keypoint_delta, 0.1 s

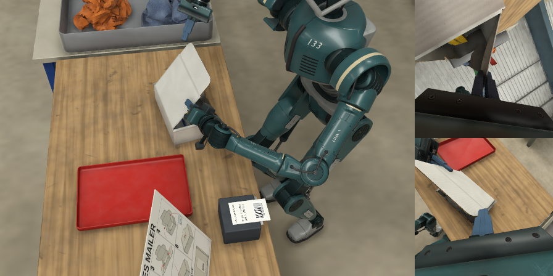R -76 1045 1338, -38 79 -48, -92 -25 31, 0. L -56 1152 1116, -46 20 87, -73 -64 -23, 6. Base. Camera 2112, 0 77 64, 100 0 0

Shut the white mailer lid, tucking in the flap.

R513486432504517530506520536 L500501500505503502496496499 B500500500
